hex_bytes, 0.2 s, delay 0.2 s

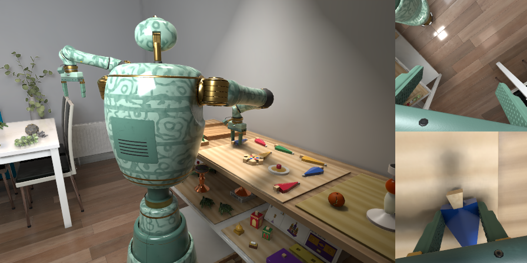R 234 471 1386, 0 100 0, -61 0 79, 49. L -669 173 1310, 0 100 0, -94 0 33, 110. Base. Camera 1372, 0 28 96, 100 0 0

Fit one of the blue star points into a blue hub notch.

85265A7827FA80397EA8A800800800800800800000800800800
